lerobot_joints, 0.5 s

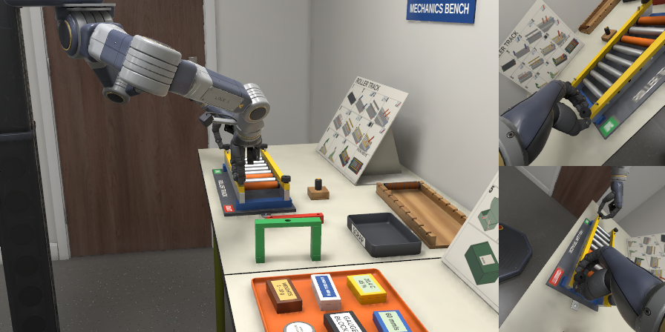R joints 69 80 -112 91 116 -51 -73, 419 -234 95, 0 0 -100, 18 98 0, 17, tips 15 30 124, 24 62 125, 6 63 125, -10 43 56, -22 42 51. L joints 53 48 -92 101 34 -62 24, 488 110 93, 0 0 -100, -90 43 0, 17, tips 14 -27 124, 24 -60 125, 6 -58 125, -10 -43 56, -22 -42 51. Torso joints 656. Base. Camera 16 -1517 511, 30 91 -28, 95 -32 -2
{"right_j1.pos": 68.9, "right_j2.pos": 79.5, "right_j3.pos": -112.3, "right_j4.pos": 91.5, "right_j5.pos": 116.4, "right_j6.pos": -50.6, "right_j7.pos": -72.7, "right_grip.pos": 18, "right_thumb_x.pos": 15.4, "right_thumb_y.pos": 30.4, "right_thumb_z.pos": 124.1, "right_index_x.pos": 24.2, "right_index_y.pos": 62.4, "right_index_z.pos": 125.1, "right_middle_x.pos": 5.8, "right_middle_y.pos": 62.5, "right_middle_z.pos": 124.7, "right_ring_x.pos": -10.0, "right_ring_y.pos": 43.1, "right_ring_z.pos": 55.7, "right_little_x.pos": -21.8, "right_little_y.pos": 41.8, "right_little_z.pos": 50.9, "left_j1.pos": 53.0, "left_j2.pos": 47.6, "left_j3.pos": -91.9, "left_j4.pos": 101.4, "left_j5.pos": 33.7, "left_j6.pos": -61.8, "left_j7.pos": 23.9, "left_grip.pos": 18, "left_thumb_x.pos": 14.5, "left_thumb_y.pos": -27.2, "left_thumb_z.pos": 124.3, "left_index_x.pos": 24.1, "left_index_y.pos": -60.3, "left_index_z.pos": 124.7, "left_middle_x.pos": 6.3, "left_middle_y.pos": -58.0, "left_middle_z.pos": 125.0, "left_ring_x.pos": -10.4, "left_ring_y.pos": -42.6, "left_ring_z.pos": 55.8, "left_little_x.pos": -21.9, "left_little_y.pos": -41.8, "left_little_z.pos": 50.7, "t1.pos": 656.4, "forward.pos": 0.0, "left.pos": 0.0, "turn_left.pos": 0.0}

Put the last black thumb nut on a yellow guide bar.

{"right_j1.pos": 69.0, "right_j2.pos": 79.2, "right_j3.pos": -112.4, "right_j4.pos": 91.3, "right_j5.pos": 116.2, "right_j6.pos": -50.5, "right_j7.pos": -72.9, "right_grip.pos": 2, "right_thumb_x.pos": 16.5, "right_thumb_y.pos": 49.0, "right_thumb_z.pos": 118.2, "right_index_x.pos": 22.5, "right_index_y.pos": 53.0, "right_index_z.pos": 122.2, "right_middle_x.pos": 5.8, "right_middle_y.pos": 54.3, "right_middle_z.pos": 121.5, "right_ring_x.pos": -10.1, "right_ring_y.pos": 43.4, "right_ring_z.pos": 55.5, "right_little_x.pos": -21.5, "right_little_y.pos": 41.8, "right_little_z.pos": 50.9, "left_j1.pos": 53.1, "left_j2.pos": 47.3, "left_j3.pos": -92.2, "left_j4.pos": 101.2, "left_j5.pos": 33.4, "left_j6.pos": -61.6, "left_j7.pos": 23.9, "left_grip.pos": 2, "left_thumb_x.pos": 17.6, "left_thumb_y.pos": -48.3, "left_thumb_z.pos": 118.5, "left_index_x.pos": 21.6, "left_index_y.pos": -50.5, "left_index_z.pos": 121.8, "left_middle_x.pos": 5.7, "left_middle_y.pos": -49.0, "left_middle_z.pos": 120.9, "left_ring_x.pos": -10.1, "left_ring_y.pos": -42.5, "left_ring_z.pos": 55.8, "left_little_x.pos": -21.3, "left_little_y.pos": -41.4, "left_little_z.pos": 51.5, "t1.pos": 656.4, "forward.pos": 0.0, "left.pos": 0.0, "turn_left.pos": 0.0}
